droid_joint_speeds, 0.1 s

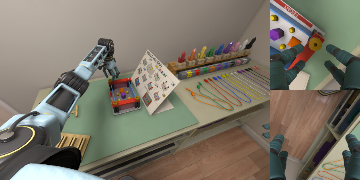R joints -25 119 31 108 116 -85 -46, 431 -339 274, 0 0 -100, 24 97 0, 112, tips 19 -66 131, 19 66 131, -19 66 131, -19 -66 131. L joints 66 38 -35 44 -133 102 72, 585 450 139, -1 0 -100, 19 98 0, 41, tips 19 28 131, 19 -29 132, -19 -28 131, -19 28 131. Torso joints 701. Base. Head 27 45. Camera 127 37 603, 63 32 -71, 45 -89 0

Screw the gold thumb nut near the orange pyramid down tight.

[0.00, 0.00, 0.00, 0.00, 0.00, 0.00, 0.00, 0.00, 0.000, 0.000, 0.000, 0.000, 0.000, 0.000, 0.000, 0.000, 0.000, 0.000, 0.000, 0.000, -0.01, -0.04, -0.03, -0.12, -0.01, -0.11, -0.04, 0.63, 0.000, 0.000, 0.000, 0.000, 0.000, 0.000, 0.000, 0.000, 0.000, 0.000, 0.000, 0.000, 0.000, 0.000, 0.000, 0.00, 0.00, 0.00]
